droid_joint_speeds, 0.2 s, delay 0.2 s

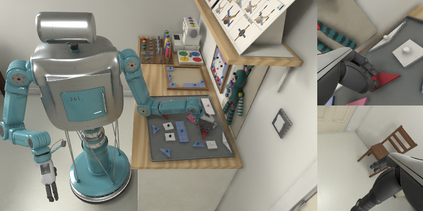R joints 12 26 -26 128 5 -88 36, 422 -185 47, 0 0 -100, 100 0 0, 96, tips 15 -12 123, 21 106 124, 4 106 125. L joints 11 11 52 106 -15 -85 30, 289 629 28, 0 0 -100, -10 -100 0, 8, tips 15 -33 124, 24 -56 126, 7 -57 125. Torso joints 311. Base. Camera 1007 38 986, -69 28 -67, 32 95 6

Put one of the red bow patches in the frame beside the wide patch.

[0.00, 0.00, 0.00, 0.00, 0.00, 0.00, 0.00, 0.00, 0.000, 0.000, 0.000, 0.000, 0.000, 0.000, 0.000, 0.000, 0.000, -0.02, 0.08, 0.11, 0.29, 0.10, -0.31, -0.16, 1.00, 0.000, 0.005, 0.001, 0.001, 0.006, -0.003, 0.000, 0.000, 0.000, 0.000, 0.000, 0.000, 0.00]
